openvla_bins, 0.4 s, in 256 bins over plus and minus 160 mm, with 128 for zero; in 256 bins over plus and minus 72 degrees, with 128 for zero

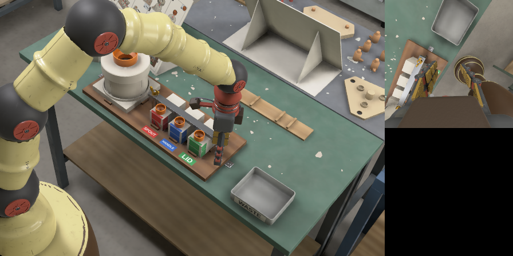R 75 60 1511, -6 67 74, -13 73 -67, 64. Camera 1316, 6 -66 -75

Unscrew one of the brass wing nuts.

139 88 181 125 158 162 61
